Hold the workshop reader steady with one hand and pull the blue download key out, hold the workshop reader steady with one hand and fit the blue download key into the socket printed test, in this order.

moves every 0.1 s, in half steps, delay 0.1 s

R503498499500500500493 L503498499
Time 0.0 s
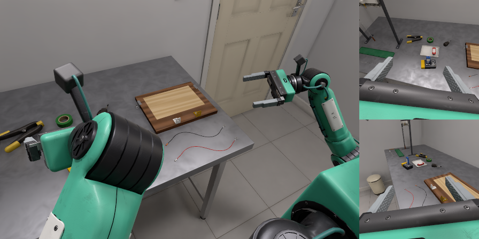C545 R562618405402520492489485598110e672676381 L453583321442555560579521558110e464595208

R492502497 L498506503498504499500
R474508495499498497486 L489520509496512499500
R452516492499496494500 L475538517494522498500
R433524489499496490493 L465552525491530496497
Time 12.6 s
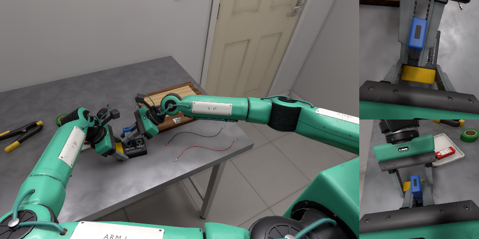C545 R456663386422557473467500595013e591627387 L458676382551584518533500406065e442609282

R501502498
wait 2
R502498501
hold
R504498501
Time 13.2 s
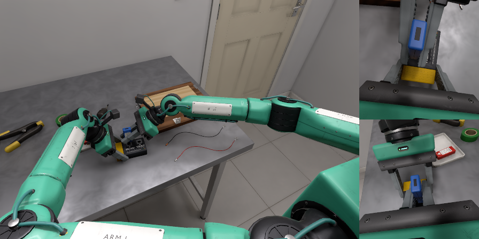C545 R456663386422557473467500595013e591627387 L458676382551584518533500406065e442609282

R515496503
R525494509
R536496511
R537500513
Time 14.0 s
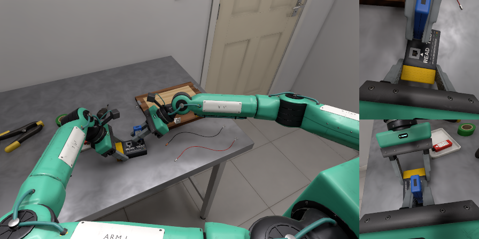C545 R465664389422556473467500594013e600629395 L458676382551584518533500406065e442609282

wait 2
R501500498
hold
R501502498
R503504499
R503508499
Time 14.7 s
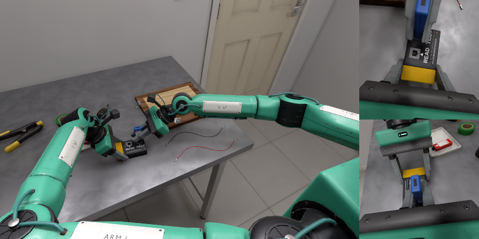C545 R465665389422557473467500594013e600629394 L458676382551584518533500406065e442609282

R500510500501500503500
R500512500
R500516500500500500500
R500518500
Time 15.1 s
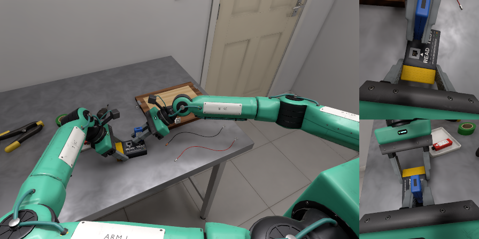C545 R465666389421556473467500594013e600630394 L458676382551584518533500406065e442609282

R500522500
R500524500
R500524500
hold
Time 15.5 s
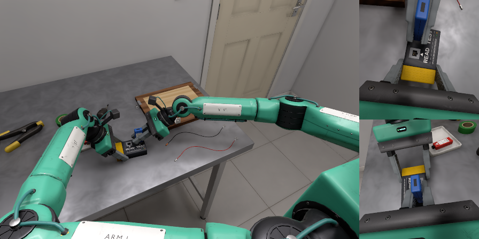C545 R465667389421556473467500594013e600631393 L458676382551584518533500406065e442609282

R501516498
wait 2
R501510498500500500500
R501504498
R501500498
R501498498
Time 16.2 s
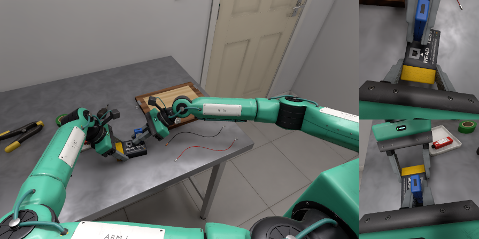C545 R465667389422556473467499595013e600631394 L458676382551584518533500406065e442609282

R501498498501500503500
hold
hold
R501496498
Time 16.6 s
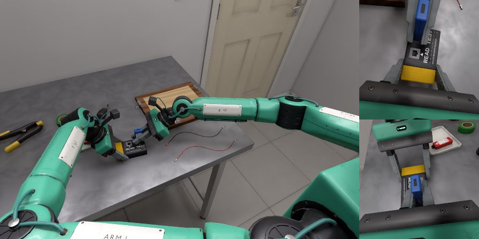C545 R465667389421555473467499595013e601631394 L458676382551584518533500406065e442609282

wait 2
R501496498500500500514 L504508498
R501498498500500500518 L504500498500500500500
L503498499
hold
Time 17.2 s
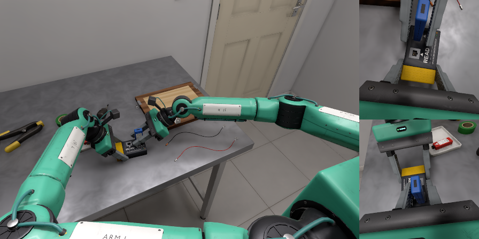C545 R464667389421556473467499595031e601631394 L458676382551584518533500406065e442609282

hold
R507498500500500500506
R518488505
R532474509500500500508
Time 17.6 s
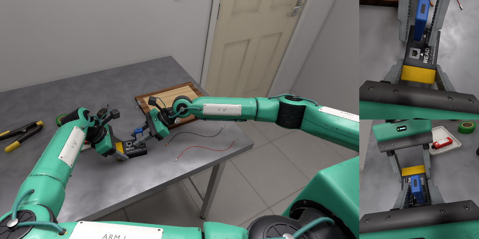C545 R466667389421556473467499595037e602631395 L458676382551584518533500406065e442609282

R549456516
R562442519500500500507
R558438517
R546444514499498502508 L501498496
